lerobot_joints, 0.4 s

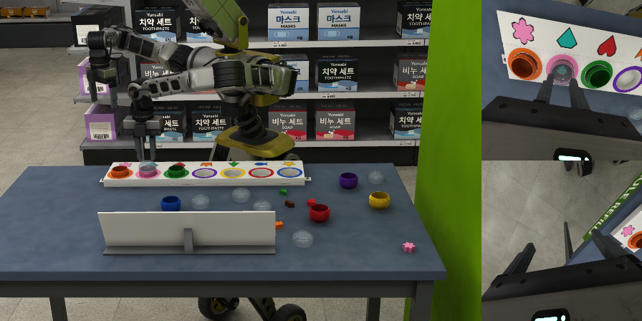R joints 143 77 -126 122 -73 98 -135, 331 -330 173, 0 0 -100, 4 100 0, 110. L joints 107 12 -108 91 107 -76 110, 427 -2 85, 0 0 -100, -58 81 0, 31. Torso joints 372. Base. Camera 1517 1392 779, -68 -63 -38, -67 74 -2
{"right_j1.pos": 143.4, "right_j2.pos": 77.2, "right_j3.pos": -126.0, "right_j4.pos": 122.3, "right_j5.pos": -72.6, "right_j6.pos": 98.2, "right_j7.pos": -134.7, "right_grip.pos": 100, "left_j1.pos": 107.0, "left_j2.pos": 11.7, "left_j3.pos": -107.6, "left_j4.pos": 91.0, "left_j5.pos": 106.9, "left_j6.pos": -76.3, "left_j7.pos": 110.4, "left_grip.pos": 28, "t1.pos": 371.7, "forward.pos": 0.0, "left.pos": 0.0, "turn_left.pos": 0.0}

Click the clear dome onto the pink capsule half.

{"right_j1.pos": 143.2, "right_j2.pos": 77.0, "right_j3.pos": -126.0, "right_j4.pos": 122.1, "right_j5.pos": -72.6, "right_j6.pos": 98.1, "right_j7.pos": -134.9, "right_grip.pos": 100, "left_j1.pos": 105.4, "left_j2.pos": 11.4, "left_j3.pos": -108.5, "left_j4.pos": 90.9, "left_j5.pos": 105.4, "left_j6.pos": -75.0, "left_j7.pos": 110.7, "left_grip.pos": 20, "t1.pos": 371.6, "forward.pos": -0.1, "left.pos": 0.0, "turn_left.pos": 0.0}
